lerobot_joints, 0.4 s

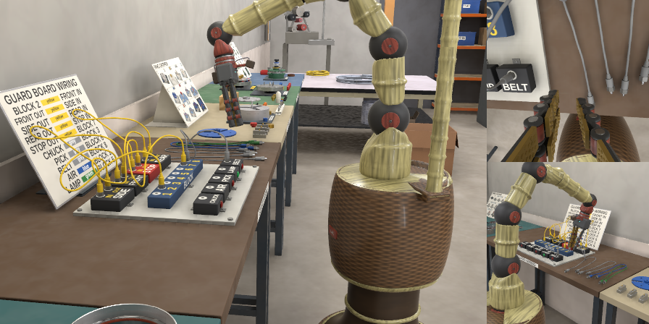R joints 22 4 22 91 11 76 -4, 496 -133 1000, -14 25 -96, -38 -90 -18, 24. Torso joints 86. Base. Camera 851 1497 1322, -22 -94 -27, -97 23 1
{"j1.pos": 22.1, "j2.pos": 4.5, "j3.pos": 22.1, "j4.pos": 90.9, "j5.pos": 10.9, "j6.pos": 75.9, "j7.pos": -4.3, "grip.pos": 18, "t1.pos": 85.9, "forward.pos": 0.0, "left.pos": 0.0, "turn_left.pos": 0.0}

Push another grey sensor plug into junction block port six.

{"j1.pos": 25.2, "j2.pos": 20.3, "j3.pos": 19.7, "j4.pos": 78.7, "j5.pos": 8.5, "j6.pos": 92.4, "j7.pos": -13.2, "grip.pos": 18, "t1.pos": 85.9, "forward.pos": 0.0, "left.pos": 0.0, "turn_left.pos": 0.0}
